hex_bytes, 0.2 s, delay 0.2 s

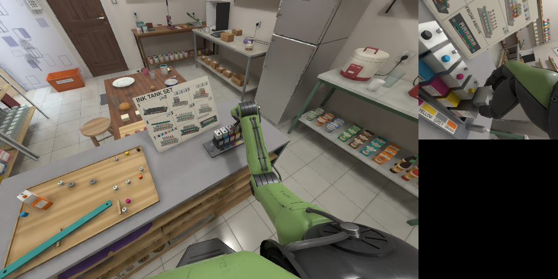R 174 505 580, 45 86 25, -48 -1 88, 36, tips 15 22 124, 24 72 125, 6 73 125, -10 43 56. Base. Camera 622, 0 75 66, 100 0 0

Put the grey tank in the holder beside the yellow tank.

81A7FF8117DA7F9817C89800800800800800800800800800800800800800800800
